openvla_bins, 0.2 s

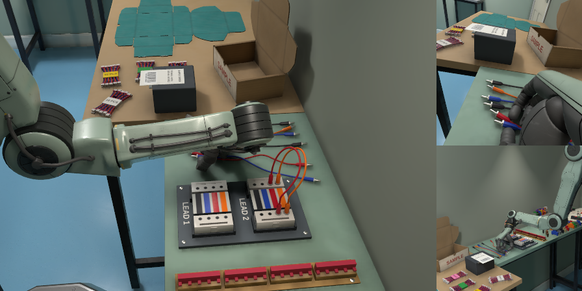R -37 32 960, -41 66 63, 16 -63 76, 6, tips 22 38 128, 24 75 130, 8 52 89, -13 48 80. Base. Camera 633, 1 -77 -64

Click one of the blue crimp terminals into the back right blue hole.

128 128 128 128 128 128 13 128 129 128 128 126 128 128 128 128 128 128 128 128 128 128
